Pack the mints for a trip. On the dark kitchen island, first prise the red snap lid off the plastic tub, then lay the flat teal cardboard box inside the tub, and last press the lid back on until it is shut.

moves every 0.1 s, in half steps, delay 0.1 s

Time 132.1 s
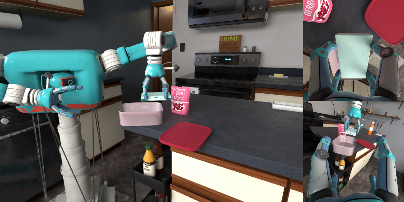C516 R427543424598515511502554416126t500427623i573500623m500573623r427500623e306510401 L497544441500600501574500432096t500555624i554500624m500446624r446500623e520486514

L433526523
L453532512
L476526505500500502500
L488514503
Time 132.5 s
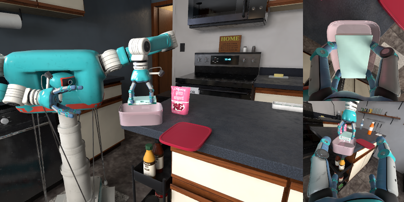C516 R427543424598515511502554416126t500427623i573500623m500573623r427500623e306510401 L489549443500600501574501432096t500555624i554500624m500446624r446500623e520486512

hold
hold
hold
hold
hold
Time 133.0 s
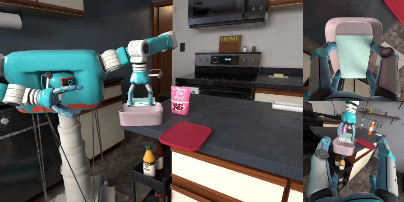C516 R427543424598515511502554416126t500427623i573500623m500573623r427500623e306510401 L489550443500600501574501432096t500555624i554500624m500446624r446500623e520486511

hold
L494498504
hold
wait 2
L496508504
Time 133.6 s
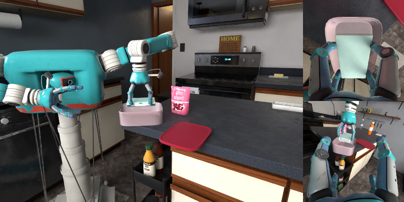C516 R427543424598515511502554416126t500427623i573500623m500573623r427500623e306510401 L489550443500600501574501432096t500555624i554500624m500446624r446500623e520486511

L496518504
L496536504
L496552504m499527497
L498556504m499527497
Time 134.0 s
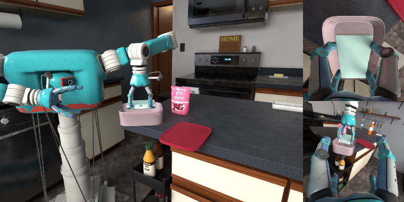C516 R427543424598515511502554416126t500427623i573500623m500573623r427500623e306510401 L489556443500600501573501432096t500555624i554500624m500446624r446500623e520486510

L498548504m499527498e498498452
L496536504m499526498e498498454
L496524502m499526498
L496516504m499526498
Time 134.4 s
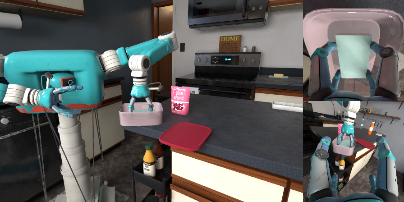C516 R427543424598515511502554416126t500427623i573500623m500573623r427500623e306510401 L489566443500600501573501432096t500555624i554500624m500446624r446500623e520487507

L498508504m499526498
L498504504m499526498
Lt500488500i480500499m499520499r521500499
Lt500496500i493500500m500507500r507500500
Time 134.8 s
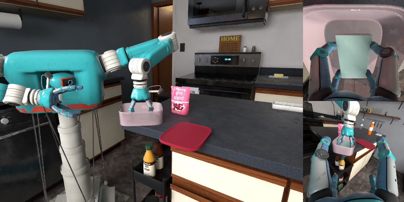C516 R427543424598515511502554416126t500427623i573500623m500573623r427500623e306510401 L489567443500600501574501432096t500555624i554500624m500446624r446500623e520487507

Lt500501500i501500500m500499500r499500500
L496500504t500502500i502500500m500498500r498500500
Lt500503500i503500500m500498500r498500500
Lt500504500i503500500m500497500r497500500
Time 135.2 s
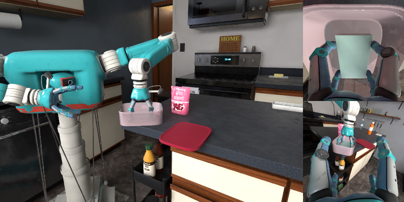C516 R427543424598515511502554416126t500427623i573500623m500573623r427500623e306510401 L489567443500600501574501432101t500558624i556500623m500443624r443500623e520487507

Lt500510500i510500500m500490500r490500500
Lt500508500m500489500r489500500
Lt500504500i506500500m500494500r495500500
Lt500499500m500500499
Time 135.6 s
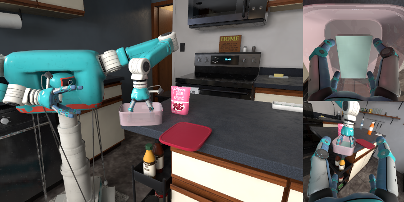C516 R427543424598515511502554416126t500427623i573500623m500573623r427500623e306510401 L489567443500600501573501432121t500567624i565500624m500433624r433500623e520487507

Lm500502500
hold
hold
hold
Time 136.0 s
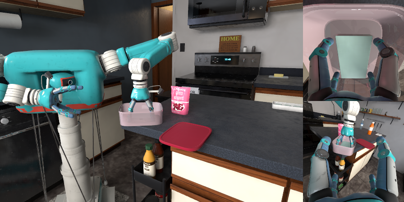C516 R427543424598515511502554416126t500427623i573500623m500573623r427500623e306510401 L489567443500600501573501432118t500566624i566500624m500434623r434500623e520487507

hold
hold
hold
hold
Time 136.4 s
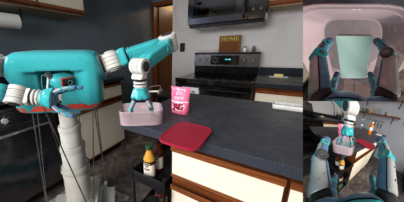C516 R427543424598515511502554416126t500427623i573500623m500573623r427500623e306510401 L489567443500600501573501432118t500566624i566500624m500434623r434500623e520487507

hold
L496494506
L496484506
L496462504
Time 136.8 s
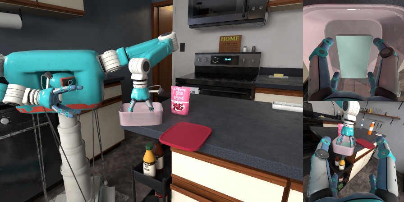C516 R427543424598515511502554416126t500427623i573500623m500573623r427500623e306510401 L489565443500600501573501432118t500566624i566500624m500434623r434500623e520487507

L498440504
L502430498
L507430488502498498500t500505500i505500500m500495500r495500500
L524442467504496496500t500514496i513500496m500486496r487500496
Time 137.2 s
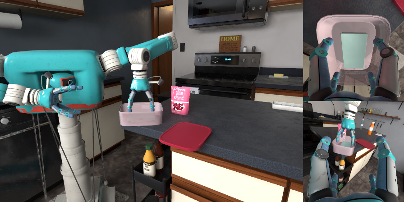C516 R427543424598515511502554416126t500427623i573500623m500573623r427500623e306510401 L490553442500600501574501432119t500566624i567500624m500434623r434500623e520485510

L539458444506496496500t500518491i520500490m500479490r479500490
L552478429508494496500t500524484i525500484m500475484r475500484
L558496423508494494500t500525481i527500479m500473479r473500479e484486389
L560506419508494492500t500519484i520500483r480500483e476490379
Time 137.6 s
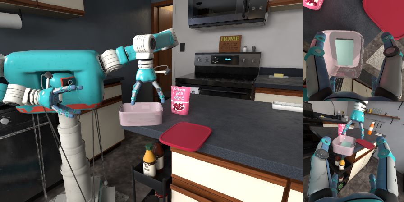C516 R427543424598515511501554416126t500427623i573500623m500573623r427500623e306510401 L500546429502600506576502435126t500590612i590500613m500410612r410500612e518482497

L560508417509492490500
L560510421509492490500
L558514423508492492500
L552524431506494492500
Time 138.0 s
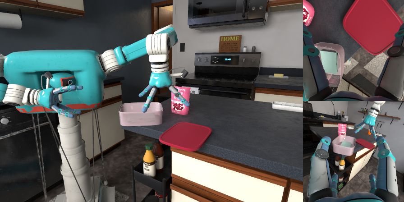C516 R427543424598515511501554416126t500427623i573500623m500573623r427500623e306510401 L515548410508599514580502440126t500604600i604500600m500396600r396500600e513482478

L541536444506496494500
L526548459504498496500
L513554473502500496500
L505540486502502496500
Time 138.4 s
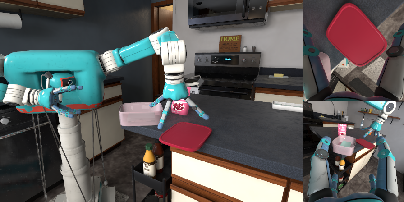C516 R427543424598515511501554416126t500427623i573500623m500573623r427500623e306510401 L524558397510598519582502443126t500603601i604500600m500396600r396500600e508489464

L494522498
L488510505
hold
hold
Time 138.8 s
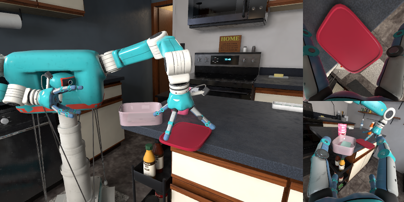C516 R427543424598515511502554416126t500427623i573500623m500573623r427500623e306510401 L526560395511598518582501443126t500603601i604500600m500396600r396500600e507491462

hold
L479518511
L479530511t500499501i498500503m500502503r502500503
L479544511t500501500
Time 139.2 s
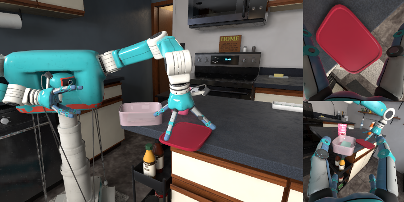C516 R427543424598515511502554416126t500427623i573500623m500573623r427500623e306510401 L526562395511598518582501443126t500603601i604500600m500396600r396500600e507492461

L481552513t500497503i493500507m500507507r507500507
L485550515t500499502i499500501m500501501r501500501
L487542517i501500499m500499499r499500499
L485530517
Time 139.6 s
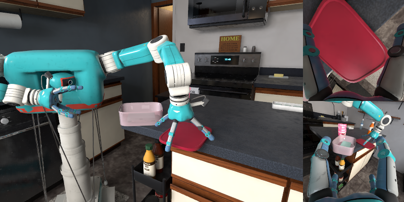C516 R427543424598515511501554416126t500427623i573500623m500573623r427500623e306510401 L527571396511598519582501443126t500601603i600500605m500400605r400500605e508496461

L481520515
L479512513
L479508511
hold
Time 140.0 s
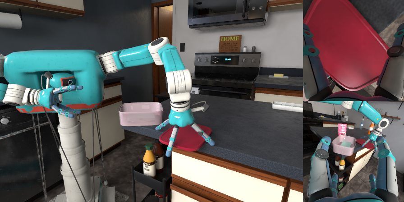C516 R427543424598515511502554416126t500427623i573500623m500573623r427500623e306510401 L527574397511598519582501443126t500602603i602500603m500399603r398500603e508497461

Lt500497502i496500504m500504504r504500504
Lt500495503i495500504m500505504r505500504
Lt500495503i495500504m500505504r505500504
Lt500499501i499500501m500501501r501500501
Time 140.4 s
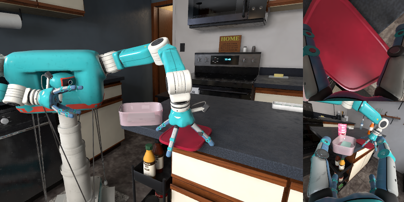C516 R427543424598515511502554416126t500427623i573500623m500573623r427500623e306510401 L527574397511598518582501443126t500597606i596500608m500404608r404500608e508497461

Lt500494505i493500506m500507506r507500506
Lt500499501i497500503m500503503r503500503
Lt500495503i491500506m500509506r509500506
Lt500492505i485500509m500515509r515500509
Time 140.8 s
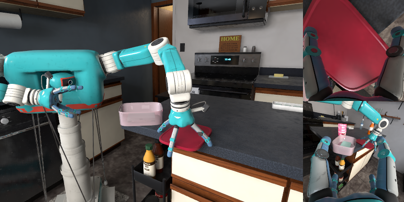C516 R427543424598515511502554416126t500427623i573500623m500573623r427500623e306510401 L527574397511598518582501443126t500594609i592500612m500408612r408500612e508497461

Lt500489507i482500510m500518510r518500510
Lt500504497i508500494m500492494r492500494
hold
Li515500489m500485489
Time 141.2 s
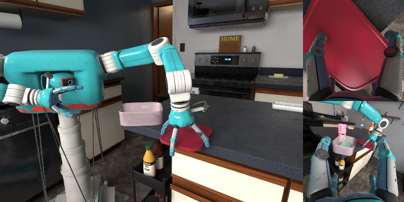C516 R427543424598515511502554416126t500427623i573500623m500573623r427500623e306510401 L527574397511598518582501443126t500590611i586500616m500415616r415500616e508497461

Li506500495m500494495
hold
Lt500497503m500502502
Lt500490508m500509507r499500499
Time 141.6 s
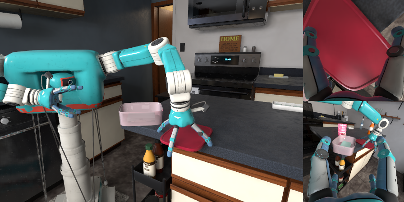C516 R427543424598515511502554416126t500427623i573500623m500573623r427500623e306510401 L527574397511598518582501443126t500595608i594500609m500406609r406500609e508497461

Lt500483512i500500501m500517511r500500501
Lt500482512i499500501m500519512r501500501
Lt500487508i500500501r500500501
Lt500491505i501500499r499500499
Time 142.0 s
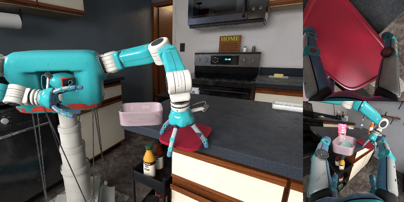C516 R427543424598515511502554416126t500427623i573500623m500573623r427500623e306510401 L527574396511598518582501443126t500580619i595500610m500417618r405500610e508497461

Lt500492504i502500499m500513506
Lt500490504m500515507
Lt500486506m500520509r499500499
Lt500476508i497500503m500534511r499500499
